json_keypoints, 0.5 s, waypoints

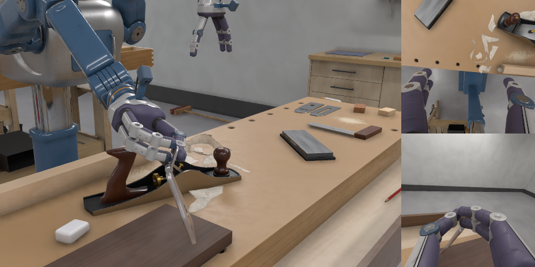R 884 -406 1133, 91 -35 -24, -30 -93 21, 0, tips 0 -20 150, 12 -8 135, -12 -8 135. L 559 116 1215, 0 0 -100, 1 -100 0, 126, tips 0 75 145, 12 -74 147, -12 -74 147. Camera 1274 -805 1337, -60 74 -30, 77 63 1
{"right": {"points": [775.0, -364.6, 1161.7, 886.8, -397.2, 1131.1, 880.8, -415.8, 1135.4], "thumb": [0.0, -20.2, 149.5], "index": [11.5, -8.2, 135.2], "middle": [-11.5, -7.9, 135.4]}, "left": {"points": [559.2, 116.0, 1335.1, 559.7, 43.2, 1214.9, 558.3, 189.3, 1215.2], "thumb": [0.0, 75.1, 145.4], "index": [11.5, -74.1, 146.5], "middle": [-11.5, -74.1, 146.5]}}

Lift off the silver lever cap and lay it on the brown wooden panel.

{"right": {"points": [764.9, -369.3, 1132.6, 876.8, -402.3, 1102.9, 870.7, -420.9, 1107.0], "thumb": [0.0, 0.8, 142.3], "index": [11.5, -19.6, 126.0], "middle": [-11.5, -19.5, 126.0]}, "left": {"points": [557.8, 117.2, 1335.5, 558.4, 44.4, 1215.4, 557.0, 190.5, 1215.6]}}
